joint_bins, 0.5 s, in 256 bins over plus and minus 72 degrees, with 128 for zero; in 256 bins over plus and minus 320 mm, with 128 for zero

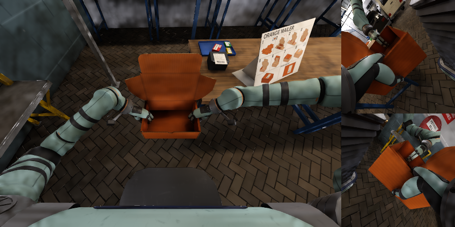R joints 85 68 -102 116 -67 26 120, 393 -120 844, -1 10 -99, 0 99 10, 3, tips 10 31 104, 17 47 104, 3 48 105. L joints 31 43 -28 114 106 -90 -15, 392 116 840, -1 -8 -100, 0 100 -8, 3, tips 9 -32 103, 17 -48 104, 5 -48 104. Torso joints 227. Base. Head 0 50. Camera 141 -3 1336, 52 0 -86, 0 -100 0

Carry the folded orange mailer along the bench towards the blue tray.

128 128 128 128 128 128 128 0 128 128 128 128 128 128 128 128 128 128 128 128 128 128 128 128 0 128 128 128 128 128 128 128 128 128 128 146 153 111 128 128
